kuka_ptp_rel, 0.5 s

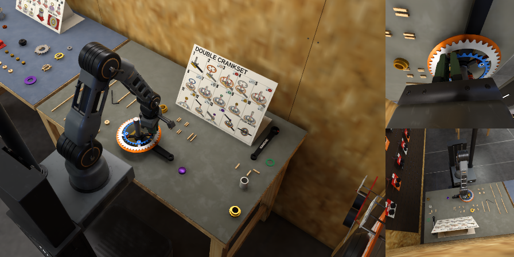R joints 4 24 132 0 23 71, 389 -26 77, 1 0 -100, -97 -24 -1, 8. Torso joints 584. Base. Camera -302 -723 1273, 51 36 -78, 58 -82 0

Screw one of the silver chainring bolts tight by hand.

PTP_REL {A1 0.09, A2 -0.68, A3 1.37, A4 0.14, A5 -0.96, A6 22.75}
GRIP(0.0)
